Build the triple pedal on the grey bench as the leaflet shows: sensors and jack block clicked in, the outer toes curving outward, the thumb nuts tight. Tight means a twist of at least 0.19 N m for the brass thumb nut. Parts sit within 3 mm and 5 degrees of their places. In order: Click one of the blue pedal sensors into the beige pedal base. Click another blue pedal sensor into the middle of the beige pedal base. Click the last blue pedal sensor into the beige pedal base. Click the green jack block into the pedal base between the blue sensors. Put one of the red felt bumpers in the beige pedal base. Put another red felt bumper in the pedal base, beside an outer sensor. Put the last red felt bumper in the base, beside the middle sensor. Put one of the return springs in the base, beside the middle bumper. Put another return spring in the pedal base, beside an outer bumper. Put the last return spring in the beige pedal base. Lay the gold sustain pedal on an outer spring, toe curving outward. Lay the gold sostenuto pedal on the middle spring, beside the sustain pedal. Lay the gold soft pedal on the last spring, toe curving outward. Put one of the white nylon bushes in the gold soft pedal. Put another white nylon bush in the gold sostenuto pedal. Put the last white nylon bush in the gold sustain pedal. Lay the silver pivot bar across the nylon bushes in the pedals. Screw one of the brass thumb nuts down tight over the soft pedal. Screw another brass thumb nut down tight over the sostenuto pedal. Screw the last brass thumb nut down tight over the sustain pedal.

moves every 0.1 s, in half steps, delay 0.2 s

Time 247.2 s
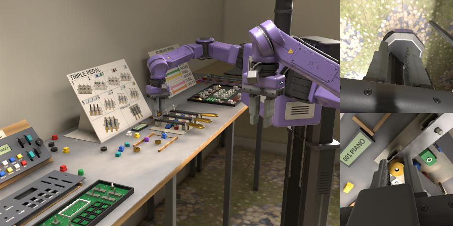C517 R491637678500600500596500530025e547572740 L563588499500600500425500566027e635574490

R498500500500630500500
R498500500500630500500e500512502
R498500500500632500500
R498500500500632500500
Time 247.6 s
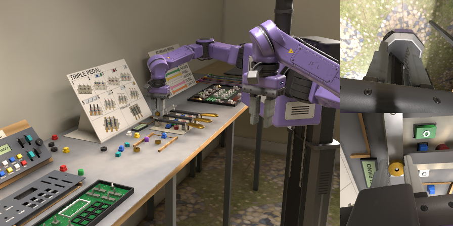C517 R491637678500600500591500459025e547573740 L563588499500600500425500566027e635574490

R498500500500632500500
R498500500500630500500
R496500502500630500500
R496500502500632500500
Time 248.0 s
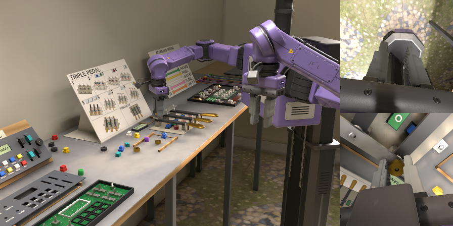C517 R491637678500600500521500402025e547574740 L563588499500600500424500566027e635574490

R496500502500632502500
R496500502500632502500
R498498502500630502500e502510500
R498498502500632500500
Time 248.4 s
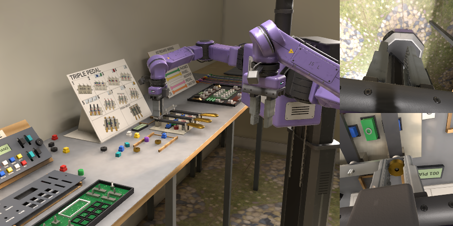C517 R491637677500600500442500418025e547575740 L563588499500600500424500566027e635574490

R498498502500632500500
R498498502500632500500
R498498504502630500500
R498498504502626500500
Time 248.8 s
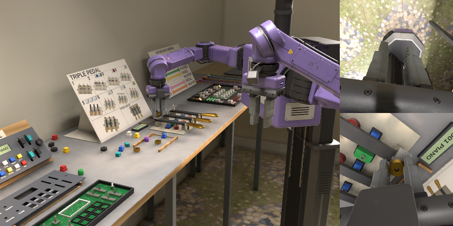C517 R491637677500600500401500488025e547577740 L563588499500600500424500566027e635575490

R498498504500600500500
R500498502500570500500
R500498502500536500500
hold
